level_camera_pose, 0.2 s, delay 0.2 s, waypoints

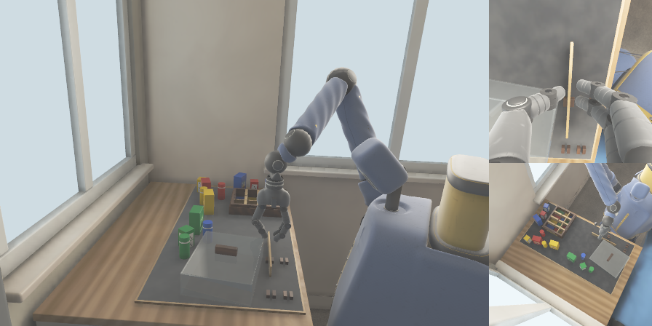R 119 586 1058, 0 100 0, 100 0 -5, 18, tips 0 -21 176, 15 19 178, -15 19 178. Base. Camera 672, 1 30 95, 100 -4 0
R530646514500600500600500495018t500500500i500500500m500500500 B500500500

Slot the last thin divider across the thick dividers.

R529654515500600500600500495017
